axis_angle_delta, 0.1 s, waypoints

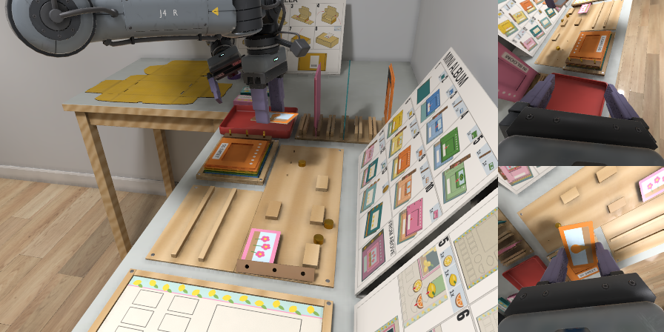R 286 -229 154, 4 -9 -99, -84 -55 2, 53. L 325 57 107, -14 -82 -55, -82 41 -40, 94. Base. Camera -50 -876 463, 34 79 -52, 90 -43 -5

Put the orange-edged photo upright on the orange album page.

right position: -1.4 4.0 -1.0; rotation: 0.09 -0.02 -1.00 31.4; gripper: 5.1
left position: 0.0 0.0 0.0; rotation: 0.55 -0.81 -0.20 0.8
base: 0.0 0.0 0.0
